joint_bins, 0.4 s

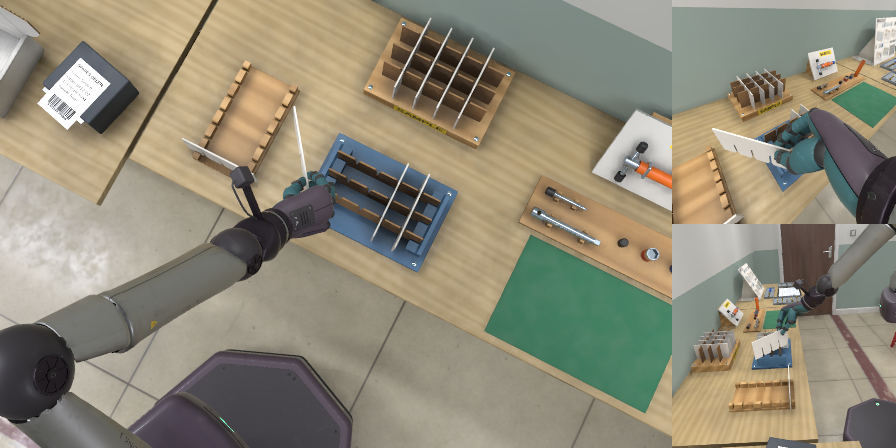R joints -82 49 -47 114 24 -6 74, 497 311 164, 28 45 -85, 86 -51 1, 0, tips 15 39 124, 23 53 126, 7 53 125, -10 43 56, -22 42 51. Torso joints 745. Camera 383 78 1389, 8 12 -99, 77 -64 -1

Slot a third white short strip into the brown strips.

100 184 74 112 154 203 189 0 128 128 128 128 128 128 128 128 128 128 128 128 128 128 128 128
